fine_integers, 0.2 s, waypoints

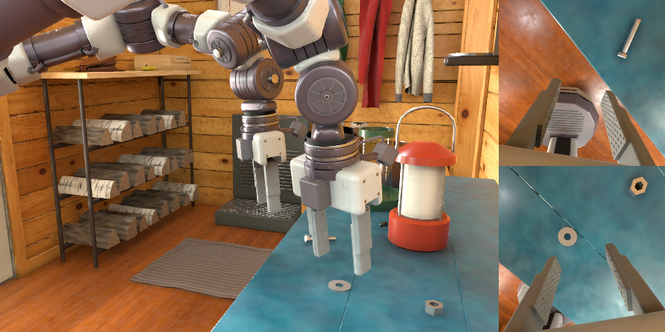R 558 -293 803, 18 5 -98, 23 -97 -1, 59. L 577 -47 804, 9 -4 -100, -15 -99 2, 53. Camera 220 -740 1052, 41 89 -22, 91 -42 -1
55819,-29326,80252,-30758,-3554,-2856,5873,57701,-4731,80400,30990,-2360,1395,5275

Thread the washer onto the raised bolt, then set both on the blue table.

57440,-27433,79416,-30306,-4865,-3957,4680,60328,-8404,78906,30664,-3281,2111,4016
